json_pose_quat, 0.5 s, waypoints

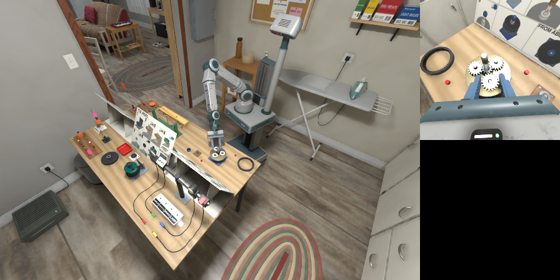R 540 272 895, 32 66 -68, 90 -43 1, 38. Base. Camera 1014 924 1811, -38 -58 -72, -84 55 -1
{"arm": {"position": [0.540, 0.272, 0.895], "rotation": [0.210, -0.775, -0.490, -0.339], "gripper": 0.038}, "base": [0.000, 0.000, 0.000]}

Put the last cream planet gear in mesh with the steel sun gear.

{"arm": {"position": [0.540, 0.273, 0.883], "gripper": 0.028}}
